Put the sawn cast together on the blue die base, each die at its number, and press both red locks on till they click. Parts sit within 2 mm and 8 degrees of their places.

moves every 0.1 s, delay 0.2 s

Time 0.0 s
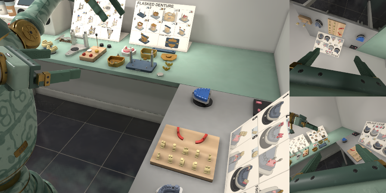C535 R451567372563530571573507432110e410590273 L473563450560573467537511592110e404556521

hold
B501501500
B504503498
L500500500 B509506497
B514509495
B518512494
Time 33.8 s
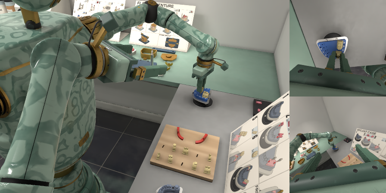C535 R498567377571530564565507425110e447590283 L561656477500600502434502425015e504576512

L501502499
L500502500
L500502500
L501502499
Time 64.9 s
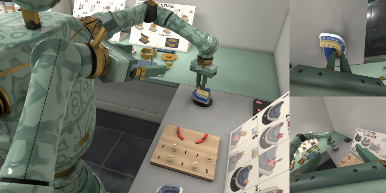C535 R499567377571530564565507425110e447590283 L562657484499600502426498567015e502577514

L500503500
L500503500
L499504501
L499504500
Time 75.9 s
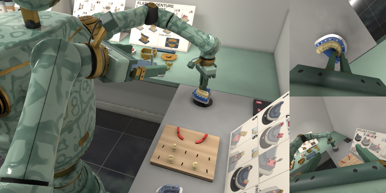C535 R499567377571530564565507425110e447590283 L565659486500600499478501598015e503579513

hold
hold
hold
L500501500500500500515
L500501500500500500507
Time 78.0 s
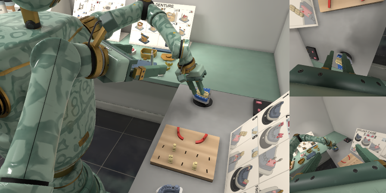C535 R498567377571530564565507425110e447590283 L552646450547588496421544542026e499575516

L481502462477471504504
L480502462478470506500
L480502462478470507500e518497478
L481502461478471508500
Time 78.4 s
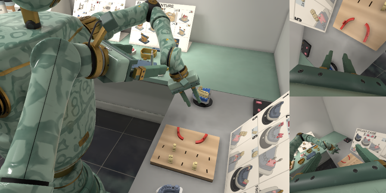C535 R498567377571530564565507425110e447590283 L545647436547588489412547497032e506575509

L480502462479471510504
L479502462482471513500
L479503462486471516500
L478504463490471520500
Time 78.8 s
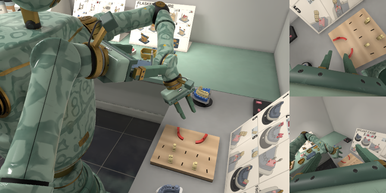C535 R498567377571530564565507425110e447590283 L536648417540590482421524444036e514575497

L477504464495472522500
L476505464500472523500
L476507464503472522500
L476510463506473519500
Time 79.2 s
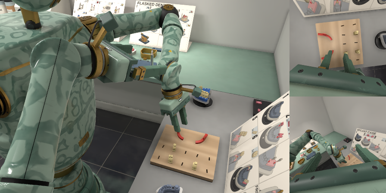C535 R499567377571530564565507425110e447590283 L527650402517598490448500415036e521573479

L479514467506476514500
L483518473504481509500
L489519483502488504500
L495517492
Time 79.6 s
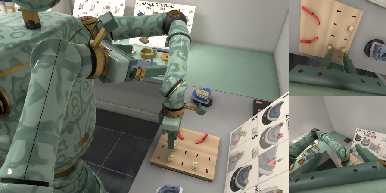C535 R499567377571530564565507425110e447590283 L520656390501600499476499403036e523574458

L498512497
hold
hold
hold
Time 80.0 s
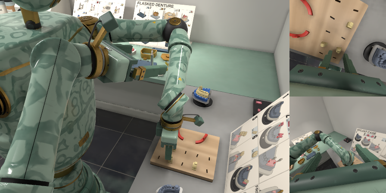C535 R499567377571530564565507425110e447590283 L518661387500600500480500402036e523577453

L501503500
L503507499500501500494
L502511499
L501512500500501500496
L500511500
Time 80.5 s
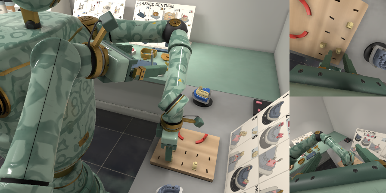C535 R499567377571530564565507425110e447590283 L519663387500600500479500402030e523579453

L499509500500500500496
L500505500
L500502500
hold
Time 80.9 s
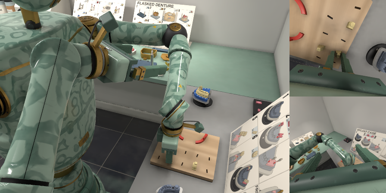C535 R499567377571530564565507425110e447590283 L519667387500600500479500402022e523582452

hold
L499500500500500500478
hold
hold
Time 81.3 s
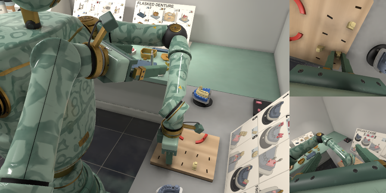C535 R499567377571530564565507425110e447590283 L519668387500600500479500402015e523582452

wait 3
L500493501
L501485503499501500500
L504477507498507498500
L507474513497513496500
L514474522495520491500
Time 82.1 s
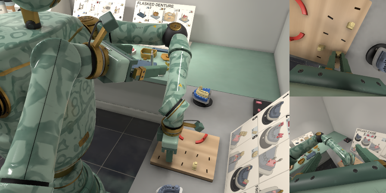C535 R499567377571530564565507425110e447590283 L520662388501600499475499403015e524578455

L519477529493525486500
L522481532494527482500
L522486533496527479500e490498550
L522490533500527478500e488499545
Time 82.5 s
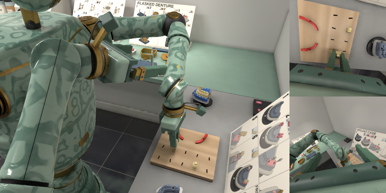C535 R499567377571530564565507425110e447590283 L526654397514598489448498414015e522575474

L522492533503527478500
L521494534508527480500
L521495535513527482500
L520496536517528486500
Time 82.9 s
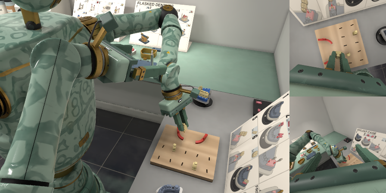C535 R499567377571530564565507425110e447590283 L536649413539590480419523446015e516575493

L519496536519528490500
L519497536520528492500
L519496536521528492500
L519496536521528493500e485496519
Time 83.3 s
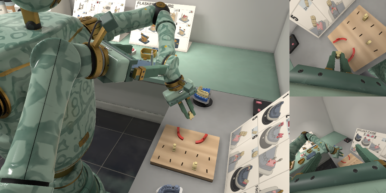C535 R499567377571530564565507425110e447590283 L544648429545588485411544491015e510575504

L519496536521528494500e485496518
L519497536522529495500
L518497536522529496500e485506517
L518496536521529499500
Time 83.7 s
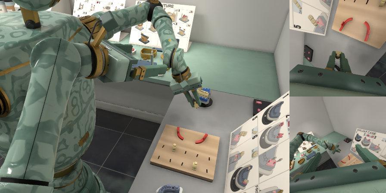C535 R498567377571530564565507425110e447590283 L551647442547588491419547534015e503574512

L517497537520528504500
L517497537518528510500
L516498536516528515500
L515500536512528518500
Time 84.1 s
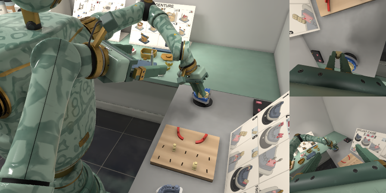C535 R498567377571530564565507425110e447590283 L559645459540592499444525579015e498575517

L514501537509528520500
L514502537505528519500
L515505536502526517500
L514510531500522512500
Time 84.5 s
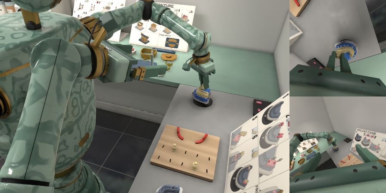C535 R499567377571530564565507425110e447590283 L565646475512599500477503597015e501574515

L511514524500517506500
L506515515500509502500
L503513506501503500500
L501509502
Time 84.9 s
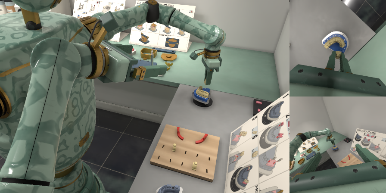C535 R499567377571530564565507425110e447590283 L570651485499600498501502600015e505577511

L500505500
hold
L499500500
hold
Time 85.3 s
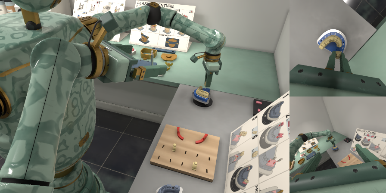C535 R499567377571530564565507425110e447590283 L570654486500600499501501600015e505578510

hold
L499500500
L497502500
L495503500
L494503500499500501500
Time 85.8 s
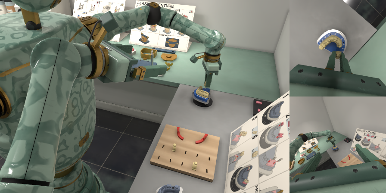C535 R499567377571530564565507425110e447590283 L570654486500600499501501600015e505578510

L495503499
L497503499
L498503500
L498502500e501498499
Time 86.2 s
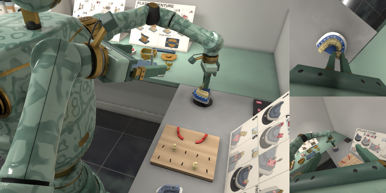C535 R499567377571530564565507425110e447590283 L568656485499600498501502600015e504579511

L498502500
L498501500
L498502500
L499502500
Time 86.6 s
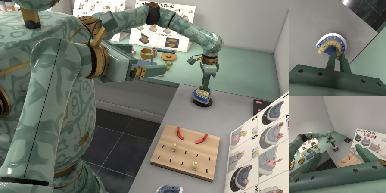C535 R498567377571530564565507425110e447590283 L567657485499600498501502600015e504578511

L500503500
L500503500
L500504501
L500504501
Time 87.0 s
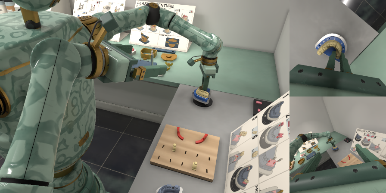C535 R499567377571530564565507425110e447590283 L567658485499600498501502600015e504579511

L500504500
hold
hold
hold
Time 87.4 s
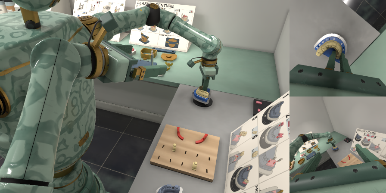C535 R498567377571530564565507425110e447590283 L567660485499600498501502600015e505579511

L499500500500500500514
L499500500500500500507
hold
L500500500
L500497500
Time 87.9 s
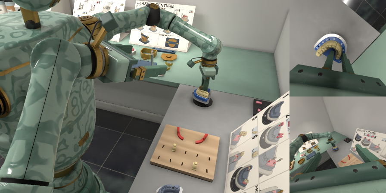C535 R499567377571530564565507425110e447590283 L567660485499600498501502600022e505579511

L499490499
L497482497500498499500
L495477491501494499500
L492476483501487496500
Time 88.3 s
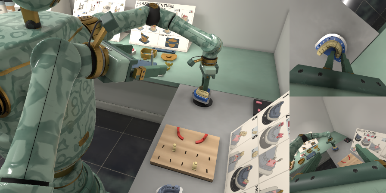C535 R499567377571530564565507425110e447590283 L567655484500600498499502600022e504578512

L488479474500479491500
L486483469499474487504
L485489468497472484500
L486494468494471483500e492497508
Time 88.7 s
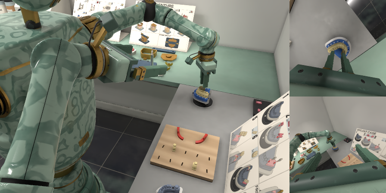C535 R499567377571530564565507425110e447590283 L563648475512599500474503597026e500575516

L487497468491471483500
L488498469488471484500
L487499470485471486500
L486500470483471490503
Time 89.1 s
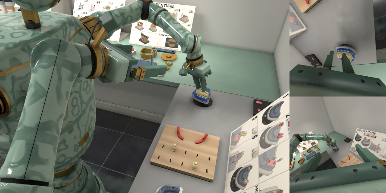C535 R499567377571530564565507425110e447590283 L558646462536593500440523577026e497575518

L485501469481472494500
L485501469480472497500
L485501469480472501500
L484502470480471504503e514498486
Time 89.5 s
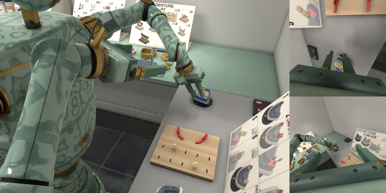C535 R499567377571530564565507425110e447590283 L552646449548587495420546538029e500576516

L483502470479472505500e514498483
L483502470480472506500e514499483
L483502470481472509500e515497481
L483502470483472512504e516497478
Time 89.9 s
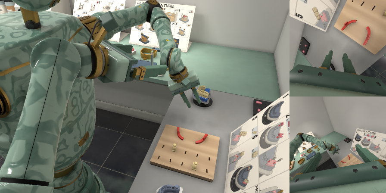C535 R499567377571530564565507425110e447590283 L546647436547588489412546489032e506575509

L482502471486472515500
L481503471489472517500
L480503471492472519500
L480505471495472520500
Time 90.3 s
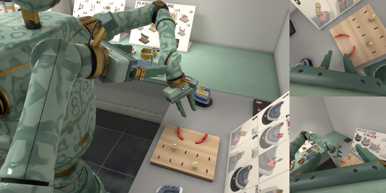C535 R499567377571530564565507425110e447590283 L539648424534593487419523446036e513574499

L479505471498472520500
L479508470501472519500
L479510469504472516500
L480514471504474512500
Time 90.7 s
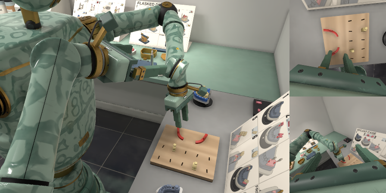C535 R499567377571530564565507425110e447590283 L529651409509599495449500414036e520571482

L484517476503480507500
L490518484501487504500
L495516492
L498511497
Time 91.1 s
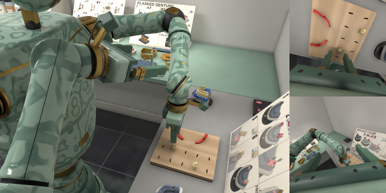C535 R498567377571530564565507425110e447590283 L524658401500600500472500404036e523573467

L499505499
L500501500
hold
hold
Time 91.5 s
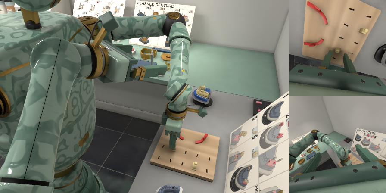C535 R498567377571530564565507425110e447590283 L523661400500600500473500404036e523575466

L500508501500500500494
L501517502500500500490
L501517502
L500511501500500500486
L500505500
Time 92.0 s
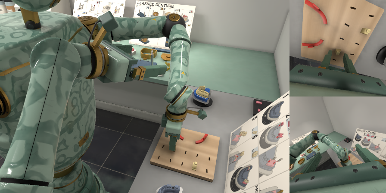C535 R499567377571530564565507425110e447590283 L524666400500600500473500404036e524579465

L500502500
hold
L499500500
L499500500500500500478
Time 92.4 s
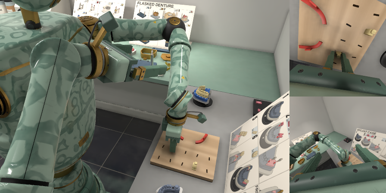C535 R498567377571530564565507425110e447590283 L524668400500600500473500404022e524580465

hold
hold
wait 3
L500492501
L501485502500502499500
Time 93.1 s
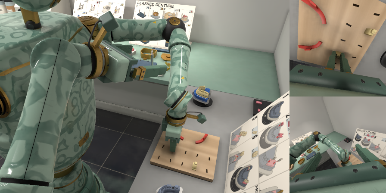C535 R499567377571530564565507425110e447590283 L524668400500600500473500404015e524580465

L504478506499508498500
L507475512498515496500
L514474520497522491500
L519477526496526486500
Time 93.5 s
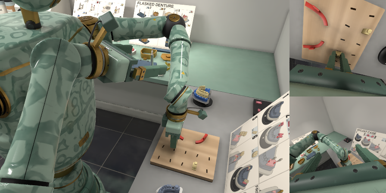C535 R498567377571530564565507425110e447590283 L525661402502600499466499406015e523575470

L521482528496528483500e488495543
L521486528498529481500
L522489528502528480500
L522491528505528479500
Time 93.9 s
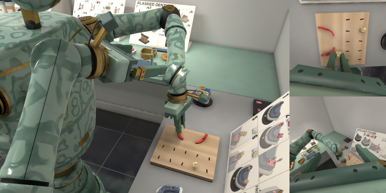C535 R498567377571530564565507425110e447590283 L534652414523597488430508429015e518573488

L520493529509528480500
L519495529512528483500
L519495529515527486500
L519496530518528489500
